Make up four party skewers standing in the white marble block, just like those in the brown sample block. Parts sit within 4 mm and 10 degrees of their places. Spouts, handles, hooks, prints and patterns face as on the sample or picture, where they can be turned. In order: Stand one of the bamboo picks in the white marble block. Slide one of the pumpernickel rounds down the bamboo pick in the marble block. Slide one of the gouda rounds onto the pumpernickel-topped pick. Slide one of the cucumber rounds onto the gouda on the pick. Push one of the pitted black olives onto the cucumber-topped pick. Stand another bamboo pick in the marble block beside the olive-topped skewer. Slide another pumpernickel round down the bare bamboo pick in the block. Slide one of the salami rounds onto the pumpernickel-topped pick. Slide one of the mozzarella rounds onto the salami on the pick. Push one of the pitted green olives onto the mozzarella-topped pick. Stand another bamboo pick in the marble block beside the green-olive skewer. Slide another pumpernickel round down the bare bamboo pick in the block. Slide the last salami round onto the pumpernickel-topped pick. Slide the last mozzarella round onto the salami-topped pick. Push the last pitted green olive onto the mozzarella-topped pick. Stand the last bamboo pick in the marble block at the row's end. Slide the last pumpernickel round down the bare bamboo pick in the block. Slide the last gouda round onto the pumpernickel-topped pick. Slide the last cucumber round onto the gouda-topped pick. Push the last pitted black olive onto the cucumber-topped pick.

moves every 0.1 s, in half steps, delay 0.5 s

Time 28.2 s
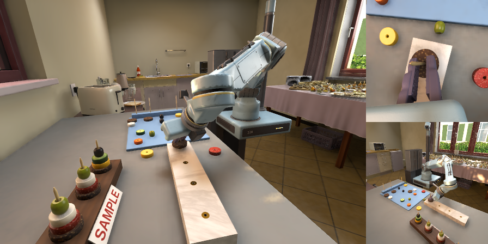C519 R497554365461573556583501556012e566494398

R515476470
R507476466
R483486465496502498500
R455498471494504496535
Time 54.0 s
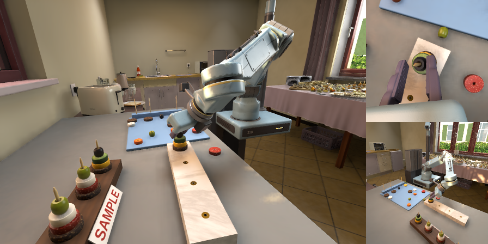C519 R497548366452573548571501570029e572485401

R523434485
R510440504500502500500
R495456528500502498486
R478476561502504498500
R465490583500506500500
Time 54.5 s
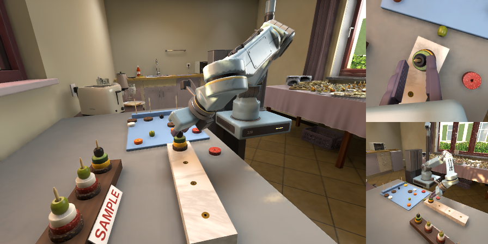C519 R499545365452573548571501570029e573484401

R461502593500508500500
R459508595500508500500
R459514595500508500500e489472526
R459516595500508500500
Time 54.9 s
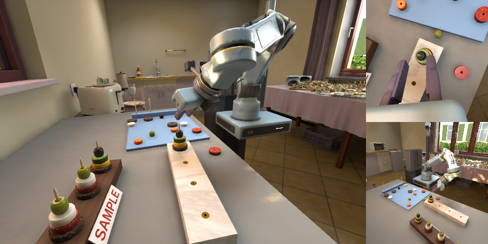C519 R501533366452574548572501570029e575479404

R459516595500508500500
R459516593500508500500
R457516593500508502500
R457516593500508502500
